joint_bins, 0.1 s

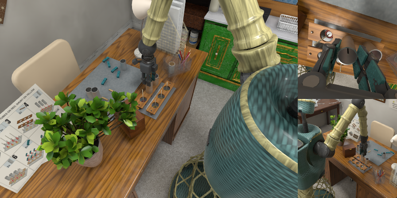R joints 146 13 -9 130 -24 -16 21, 546 -340 152, 0 -1 -100, -21 -98 1, 38. Torso joints 646. Base. Camera 296 335 942, 21 -56 -80, -95 -32 -3

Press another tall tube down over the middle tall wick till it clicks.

125 128 128 127 128 130 128 0 128 128 128 128
